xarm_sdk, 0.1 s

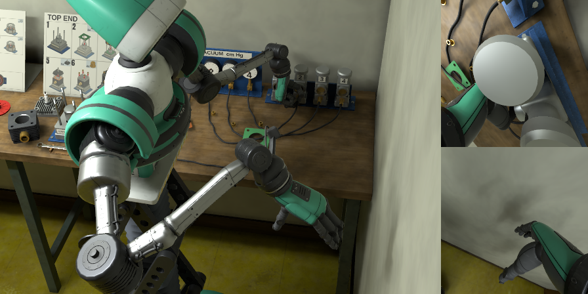R 445 -284 421, 0 0 -100, 100 0 0, 96, tips 15 -12 123, 21 106 124, 4 106 125, -13 107 122, -28 104 102. L 310 650 45, 79 8 -61, 57 25 78, 0, tips 14 -41 104, 18 -56 109, 7 -45 62, -10 -43 55, -22 -42 51. Base. Camera 525 -1167 1382, -21 74 -64, 97 24 -4
right.set_servo_cartesian([444.6, -284.4, 421.0, 180.0, -0.3, 90.0])
right.set_gripper_position(850)
right.move_thumb(14.9, -12.0, 123.1)
right.move_index(21.1, 105.6, 124.2)
right.move_middle(3.9, 106.3, 125.3)
right.move_ring(-12.6, 106.7, 121.6)
right.move_little(-28.2, 104.3, 102.2)
left.set_servo_cartesian([310.3, 650.3, 45.4, 128.0, 8.8, 102.7])
left.set_gripper_position(0)
left.move_thumb(14.2, -40.8, 103.8)
left.move_index(18.4, -55.9, 109.1)
left.move_middle(6.7, -45.2, 62.1)
left.move_ring(-10.0, -43.3, 55.5)
left.move_little(-21.9, -42.1, 50.6)
base.move(0.0, 0.0, 0.0)

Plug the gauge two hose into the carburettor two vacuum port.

right.set_servo_cartesian([444.5, -280.1, 422.2, 180.0, 0.0, 90.0])
left.set_servo_cartesian([311.3, 661.8, 48.0, 127.6, 8.3, 102.2])
left.move_thumb(21.2, -61.8, 88.8)
left.move_index(24.9, -29.3, 88.0)
left.move_middle(6.7, -45.0, 62.3)
left.move_ring(-10.2, -43.6, 55.3)
left.move_little(-21.2, -41.3, 51.3)
base.move(0.0, 0.2, 0.0)
